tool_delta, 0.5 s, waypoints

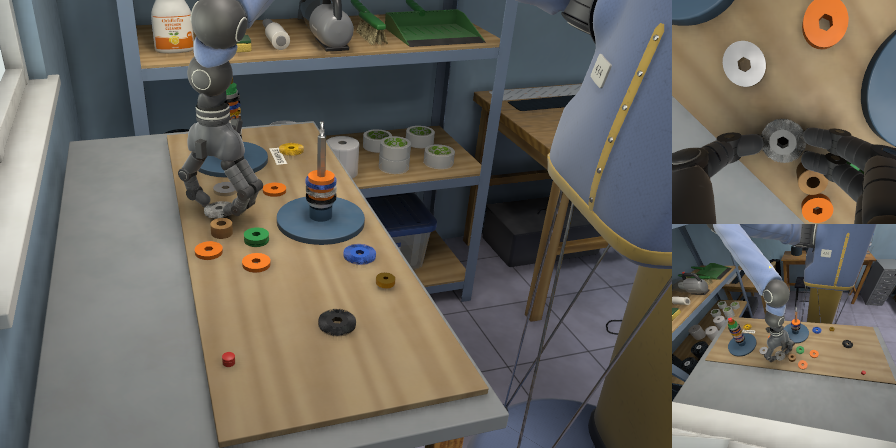R -209 636 1129, 0 100 -1, 89 0 -46, 46, tips 0 -36 163, 15 32 160, -15 32 160. Base. Camera 668, 1 51 86, 100 -2 0

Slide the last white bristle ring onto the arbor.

R510522388499500526485t500507495i500494498m500494498 B500500500
